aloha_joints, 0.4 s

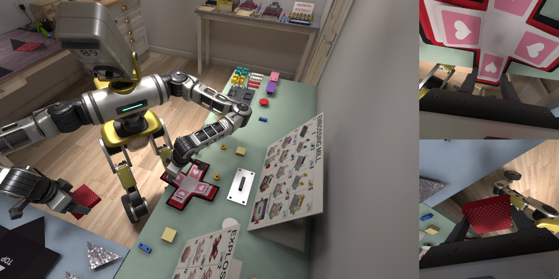R joints 93 82 -83 123 -67 93 -70, 310 -282 104, -12 28 -95, -92 -39 0, 86. L joints 78 33 -82 115 -82 88 -66, 317 51 27, -26 -17 -95, 55 -84 0, 47. Torso joints 297. Base. Camera 820 -109 774, -58 38 -72, 52 85 2
[1.365, 0.573, -1.429, 2.000, -1.426, 1.537, -1.147, 0.43, 1.629, 1.436, -1.441, 2.155, -1.167, 1.619, -1.213, 0.78, 0.297, 0.000, 0.000, 0.000]

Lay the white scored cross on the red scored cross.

[1.365, 0.571, -1.429, 2.000, -1.427, 1.539, -1.145, 0.58, 1.629, 1.436, -1.441, 2.155, -1.167, 1.620, -1.213, 0.76, 0.297, 0.000, 0.000, 0.000]
